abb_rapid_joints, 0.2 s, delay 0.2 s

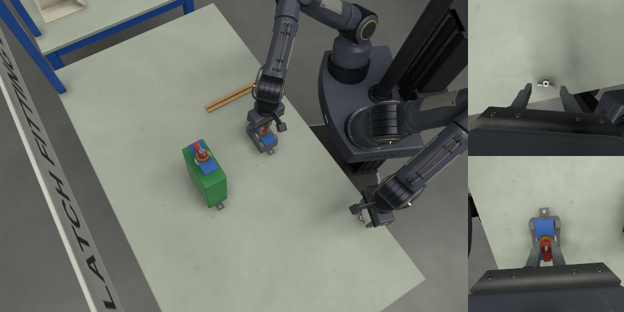R joints -23 60 38 73 -46 78 -46, 440 136 77, 0 1 -100, 91 42 1, 19. L joints -6 -18 -58 127 -36 51 -27, 161 456 43, 0 0 -100, 10 -100 0, 58. Torso joints 493. Base. Camera 611 711 1158, -5 -41 -91, -99 11 1
T_ROB_R: MoveAbsJ [-23.2,59.7,37.9,72.9,-46.2,77.9,-46.0], vmax, fine, tool0;
T_ROB_R: g_MoveTo 19.3;
T_ROB_L: MoveAbsJ [-5.6,-18.4,-57.9,127.1,-36.1,51.1,-27.3], vmax, fine, tool0;
T_ROB_L: g_MoveTo 57.7;
Set_torso [492.6];
Set_base [0.0,0.0,0.0];

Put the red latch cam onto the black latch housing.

T_ROB_R: MoveAbsJ [-23.2,59.7,37.9,72.8,-46.2,78.1,-46.1], vmax, fine, tool0;
T_ROB_R: g_MoveTo 29.3;
T_ROB_L: MoveAbsJ [-6.3,-17.4,-59.5,127.4,-35.8,49.6,-27.8], vmax, fine, tool0;
